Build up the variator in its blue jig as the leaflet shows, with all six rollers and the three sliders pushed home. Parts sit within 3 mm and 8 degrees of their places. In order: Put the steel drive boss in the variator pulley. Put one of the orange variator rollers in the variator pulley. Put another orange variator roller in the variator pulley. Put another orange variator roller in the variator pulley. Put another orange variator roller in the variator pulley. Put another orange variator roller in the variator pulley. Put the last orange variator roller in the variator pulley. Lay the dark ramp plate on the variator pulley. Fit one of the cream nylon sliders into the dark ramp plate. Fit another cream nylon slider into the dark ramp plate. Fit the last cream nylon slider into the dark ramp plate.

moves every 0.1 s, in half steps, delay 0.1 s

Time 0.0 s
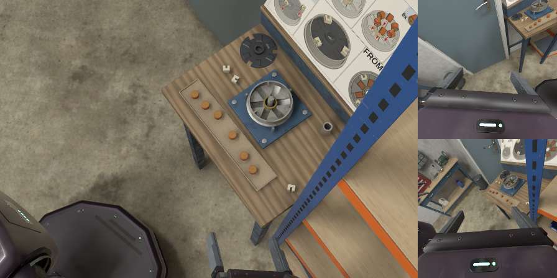C574 R502746271478551583590543497110e451720169 L346748390566560545523540411110e266737299

hold
B501498495
B505492483
R502500499 B509485468
L508498498 B512478453
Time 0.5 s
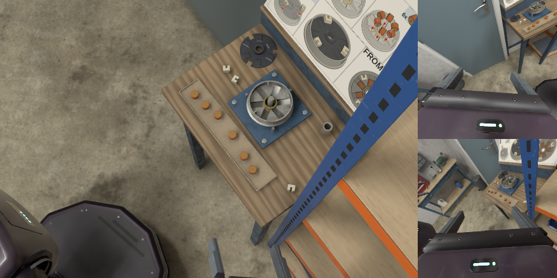C574 R504745266481551584590543494110e451720167 L352748390568560542520540411110e268737301

B515472442
B517468435
B517467433
B516469434
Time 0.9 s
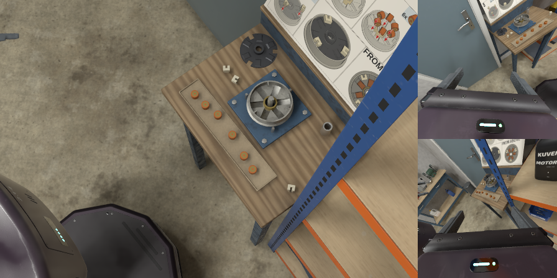C574 R518746239497551586587543478110e447720152 L392748389575560529503540408110e290737316

B514472440
B512476450
B509483463
B506490478
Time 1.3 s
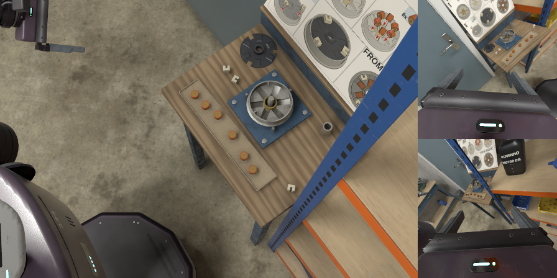C574 R526746210511551585582543463110e439720137 L427748380578560516488540409110e315737327

hold
hold
hold
hold
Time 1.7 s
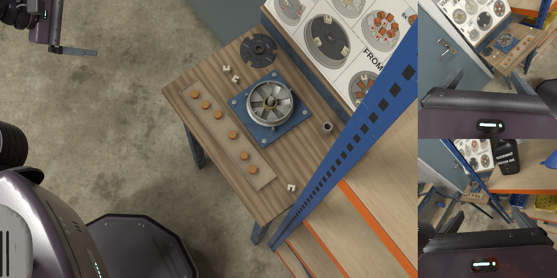C574 R526745207514551585582543461110e437720134 L431748379579560514486540410110e320737329

hold
hold
L502500499
L504502500498500501500
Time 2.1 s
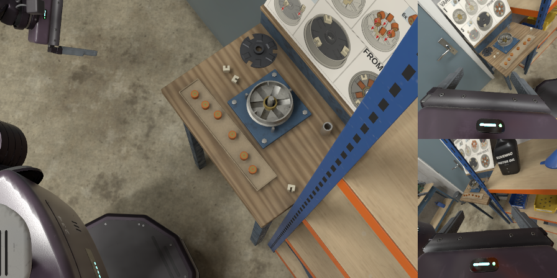C574 R526746207514551585581543461110e438720134 L431748379579560514485540410110e320737329

L509504500494498501500
L518504499492498502500e510496531
L528506496490498503500e515494544
L536510494487496505500e520490553
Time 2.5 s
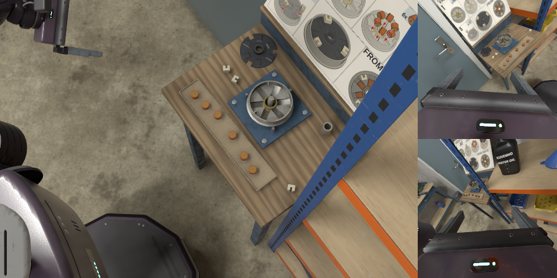C574 R526746207514551585582543461110e438720134 L434748379578562512486536408110e322736333

L541512491486494508500e526488561
L546512488486494508500e533488564
L553514485484494509500e541484571
L556516481484492509500e548486572
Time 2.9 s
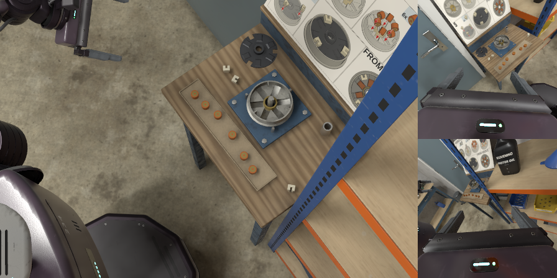C574 R526746207514551585581543461110e438720134 L444751377574567508488524404110e327734346

L557518476484492509500e556486574
L560518472485492510500
L560520467486490512500
L560518463488490511500
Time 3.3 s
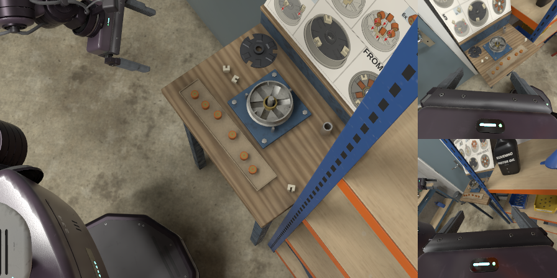C574 R526746207514551585581543461110e438720134 L458756371568573503493511401110e339730362

L558518459490490510500
L552518458491488509500
L548518455493490508500
L546516454495490507500
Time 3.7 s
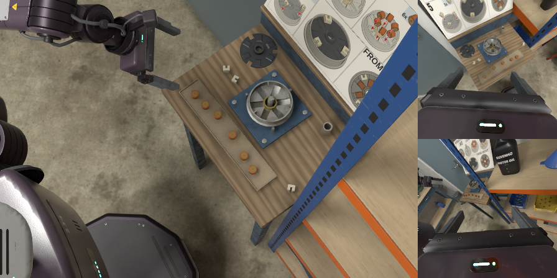C574 R526746207514551585581543461110e437720134 L471760362561579503501503400110e357725375

L542516456497490506500
L536514458498492505500e577484520
L531512460497494504500e564482513
L525508466499494503500
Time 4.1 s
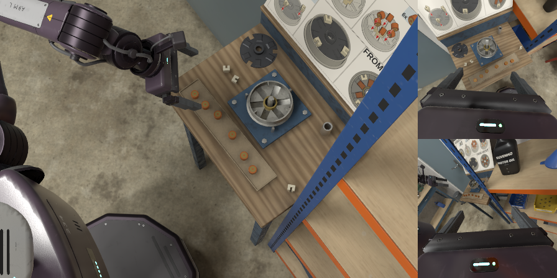C574 R526746207514551585581543461110e437720134 L481764353557582505507501400110e375722381

L518508470499496503500
L514506476500496500500
L509504484
L504502491
